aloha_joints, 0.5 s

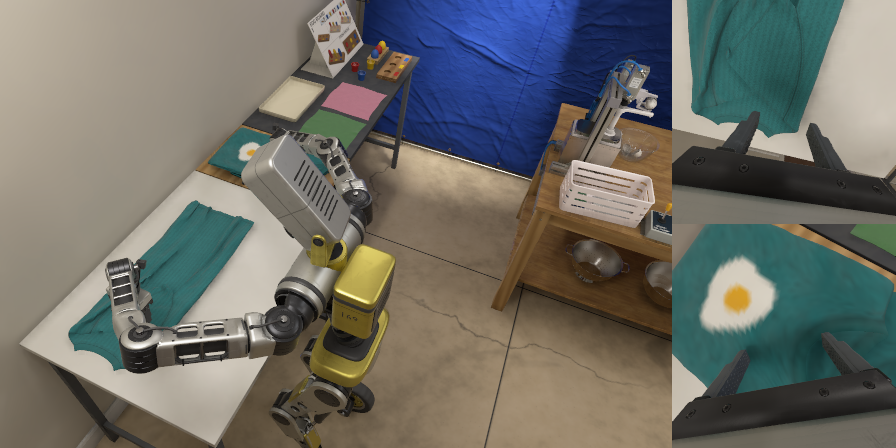R joints 83 55 -111 40 -89 43 -145, 566 -621 71, 38 -33 -87, -66 -75 0, 101. L joints 100 42 -111 85 -84 74 -48, 522 238 145, 7 0 -100, -100 -1 -7, 66. Torso joints 426. Base. Camera -282 736 1385, 26 -63 -73, -91 -42 4
[1.752, 0.729, -1.933, 1.482, -1.457, 1.295, -0.838, 0.60, 1.441, 0.956, -1.944, 0.706, -1.551, 0.748, -2.536, 0.92, 0.426, 0.000, 0.000, 0.000]

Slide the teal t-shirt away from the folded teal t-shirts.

[1.752, 0.727, -1.933, 1.482, -1.458, 1.294, -0.836, 0.60, 1.472, 0.990, -2.010, 0.770, -1.545, 0.723, -2.500, 0.92, 0.426, 0.000, 0.000, 0.000]
